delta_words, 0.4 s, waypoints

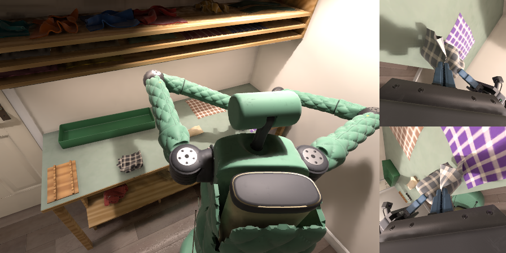R 491 905 1149, -63 78 -6, 77 63 6, 2. L 394 905 1105, 43 78 45, 54 -62 57, 2. Base. Camera 1045, 3 68 74, 100 -4 0

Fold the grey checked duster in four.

R left 9 down 2 near 2 ccw 15 tipleft 3 open 2 L right 6 down 1 away 6 tipaway 2 cw 15 tipright 2 open 2 B500500500
